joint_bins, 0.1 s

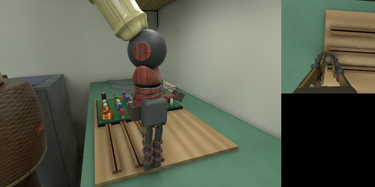R joints 27 34 33 79 0 34 141, 585 -281 34, 0 0 -100, -21 98 0, 15. Torso joints 263. Camera 511 -604 325, 16 94 -31, 98 -18 -4

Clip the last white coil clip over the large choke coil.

128 126 127 129 128 130 128 0 128
